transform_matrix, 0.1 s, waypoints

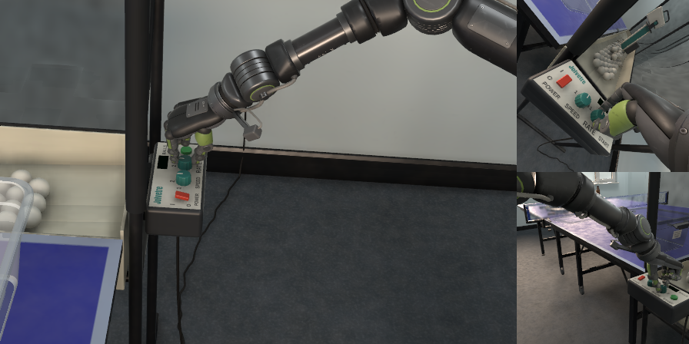R 649 -290 810, 0 -18 -98, 100 0 0, 10, tips 16 32 113, 19 66 113, 7 50 62, -12 46 56, -26 44 51. Camera 612 937 1698, -6 -80 -59, -100 1 9
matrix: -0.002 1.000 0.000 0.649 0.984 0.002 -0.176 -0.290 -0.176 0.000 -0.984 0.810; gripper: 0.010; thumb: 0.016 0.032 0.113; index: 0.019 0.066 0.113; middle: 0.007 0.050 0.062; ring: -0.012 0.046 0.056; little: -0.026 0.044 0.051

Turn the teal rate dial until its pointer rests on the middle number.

matrix: -0.035 0.999 0.006 0.649 0.984 0.036 -0.175 -0.290 -0.175 -0.001 -0.984 0.812; gripper: 0.000; thumb: 0.018 0.041 0.110; index: 0.020 0.057 0.111; middle: 0.007 0.051 0.061; ring: -0.012 0.047 0.056; little: -0.026 0.045 0.051
